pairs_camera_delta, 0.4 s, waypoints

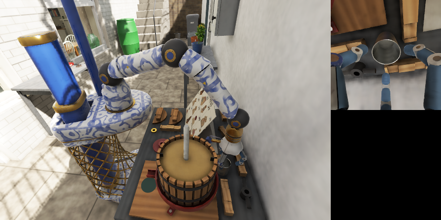R 284 234 685, 8 81 58, 76 -43 49, 74, tips 0 -45 147, 39 23 146, -39 22 147. Base. Camera 701, -8 -81 -58

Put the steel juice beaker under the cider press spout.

position x=+0 y=+27 z=+21 grip=-1 thumb thumb_x=+0 thumb_y=+0 thumb_z=+0 index index_x=+0 index_y=+0 index_z=+0 middle middle_x=+0 middle_y=+0 middle_z=+0 | base forward=+0 left=+0 turn_left=+0.0
